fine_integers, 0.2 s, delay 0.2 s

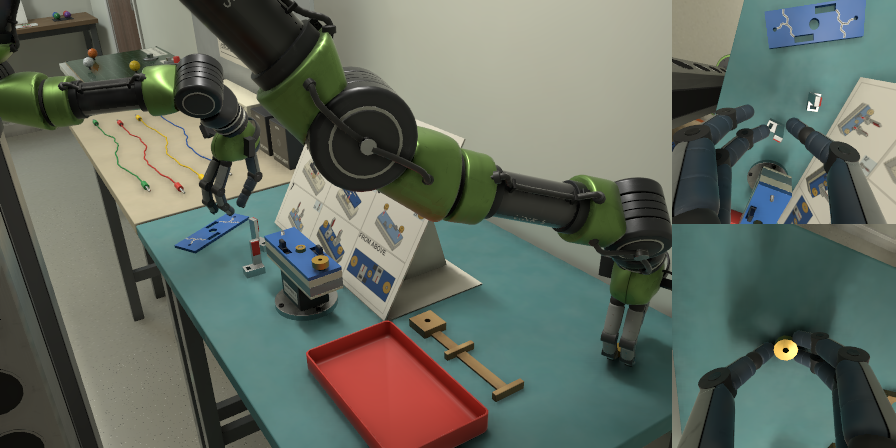R 666 -282 17, 0 1 -100, -85 -52 0, 19, tips 0 -19 145, 12 18 146, -12 17 147. L 253 228 123, -12 10 -99, 90 44 -6, 25, tips 0 11 146, 12 -40 147, -12 -23 147. Base. Camera 88 -821 584, 28 85 -45, 93 -35 -7
66616,-28250,1722,-27372,15285,94,1922,0,-1859,14542,1152,1801,14624,-1151,1747,14653,25297,22848,12261,-15876,-25293,-370,2550,0,1098,14570,1151,-4050,14693,-1151,-2275,14676,0,0,0

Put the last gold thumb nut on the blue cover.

66596,-28240,2140,-27372,15283,96,28,0,-299,13893,1152,549,14184,-1151,506,14210,25300,22858,12260,-15882,-25305,-375,2537,0,1146,14614,1151,-4061,14688,-1152,-2205,14743,4,2,0
